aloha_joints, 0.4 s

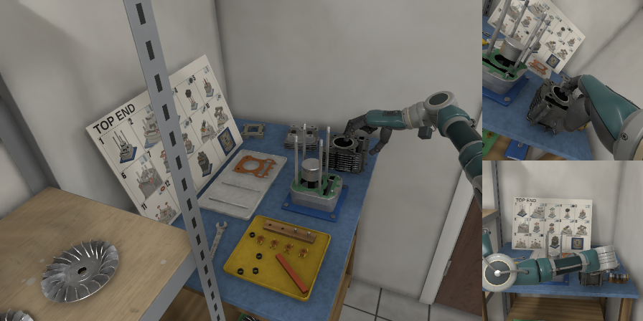R joints -11 32 69 67 83 -71 -76, 304 -661 894, 46 -2 -89, 89 -3 46, 65, tips 15 7 125, 24 87 126, 6 87 125, -10 40 66, -21 39 60. Torso joints 792. Base. Camera 206 216 1443, 41 -72 -57, -90 -43 -10
[-0.191, 0.565, 1.200, 1.177, 1.440, -1.245, -1.323, 0.68, 0.015, 0.007, 0.125, 0.024, 0.087, 0.126, 0.006, 0.087, 0.125, -0.010, 0.040, 0.066, -0.021, 0.039, 0.060, 0.792, 0.000, 0.000, 0.000]

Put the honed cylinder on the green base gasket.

[-0.177, 0.562, 1.193, 1.131, 1.444, -1.235, -1.369, 0.68, 0.015, 0.008, 0.125, 0.024, 0.087, 0.125, 0.006, 0.086, 0.126, -0.010, 0.040, 0.066, -0.021, 0.039, 0.060, 0.792, 0.000, 0.000, 0.000]
